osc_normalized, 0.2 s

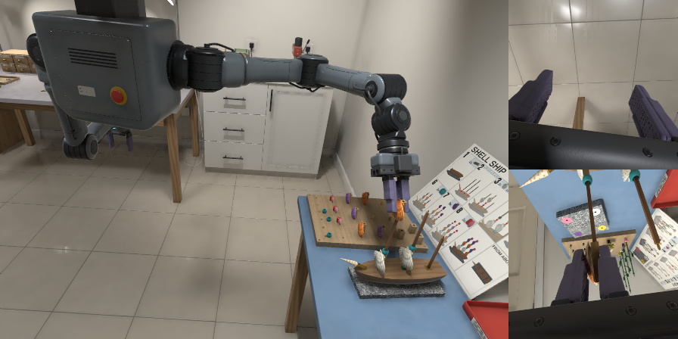R -125 -776 1014, -61 -21 -76, 32 -95 0, 17. L 415 370 710, 0 0 -100, 0 100 0, 94. Base. Camera -758 -571 1430, 84 18 -51, 25 -97 6

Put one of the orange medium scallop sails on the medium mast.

[0.002, -0.001, -0.221, 0.000, 0.000, 0.000, 1.00, 0.000, 0.000, 0.000, 0.000, 0.000, 0.000, -1.00, 0.000, 0.000, 0.000]
